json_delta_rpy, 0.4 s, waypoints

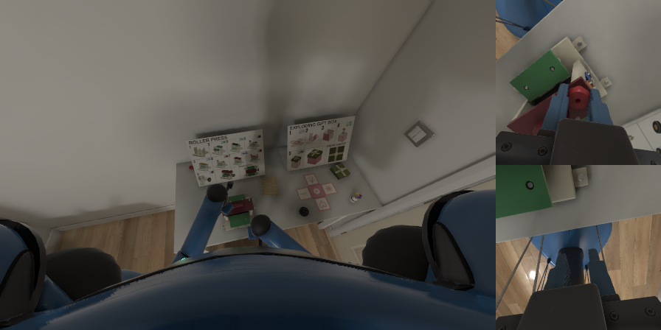R 229 -61 93, 0 0 -100, 14 -99 0, 28. L 340 95 141, 0 0 -100, 62 78 0, 27. Base. Camera 99 -4 941, 53 -3 -85, -6 -100 0

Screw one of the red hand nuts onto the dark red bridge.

{"left": {"position": {"x": -0.6, "y": 0.1, "z": -10.0}, "grip": 0.00}}
